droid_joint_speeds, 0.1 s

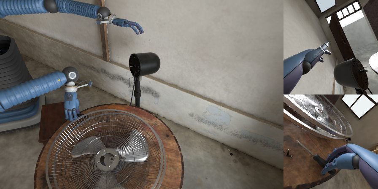R joints 111 80 -92 100 59 -110 124, 656 -734 708, 4 -1 -100, -33 -94 0, 22, tips 15 23 144, 23 60 142, 7 60 142, -11 61 137. L joints 113 -8 -83 42 87 -20 23, 1034 -394 938, 25 -64 -72, -71 39 -59, 0, tips 62 -120 84, 33 -128 136, -18 -139 134, -20 -125 135. Torso joints 113. Camera 765 -1476 1616, 23 65 -73, 96 -29 5

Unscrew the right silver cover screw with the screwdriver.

[0.45, -0.10, -0.16, 0.09, 0.15, -0.19, -0.14, 0.94, 0.000, 0.000, 0.000, 0.000, 0.000, 0.000, 0.000, 0.000, 0.000, 0.000, 0.000, 0.000, -0.01, 0.00, 0.00, -0.01, 0.00, 0.00, -0.01, 1.00, 0.000, 0.000, 0.000, 0.000, 0.000, 0.000, 0.000, 0.000, 0.000, 0.000, 0.000, 0.000, 0.005]
